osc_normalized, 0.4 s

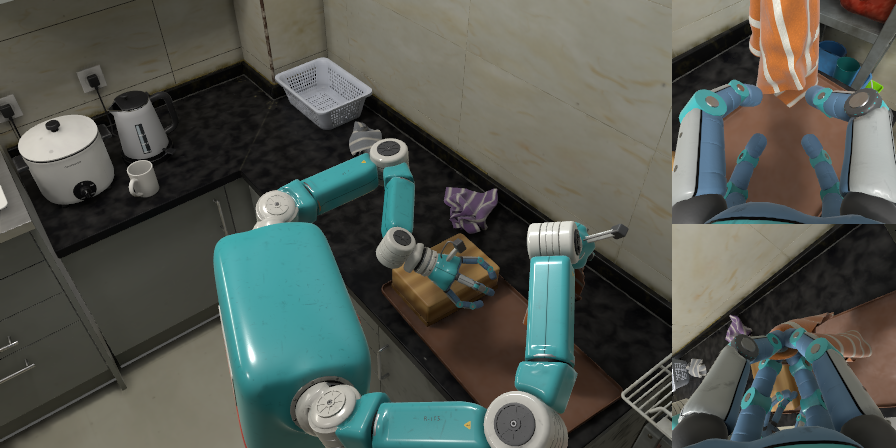R 568 -128 410, 60 43 -67, -60 -31 -74, 0, tips 0 -6 124, 7 0 126, 0 7 126, -5 0 127. L 448 -29 226, 78 -48 -41, -13 -75 65, 50, tips 0 32 123, 32 0 123, 0 -31 123, -32 0 123. Base. Camera -28 -786 1259, 15 71 -69, 96 -27 -7

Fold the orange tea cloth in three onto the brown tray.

[0.000, 0.000, 0.000, 0.000, 0.000, 0.000, 1.00, 0.000, 0.000, 0.000, 0.000, 0.000, 0.000, 0.000, 0.000, 0.000, 0.000, 0.000, 0.000, 0.000, 0.000, 0.000, 0.000, 0.000, 0.000, 0.21, 0.000, 0.000, 0.000, 0.000, 0.000, 0.000, 0.000, 0.000, 0.000, 0.000, 0.000, 0.000, 0.000, 0.000, 0.000]
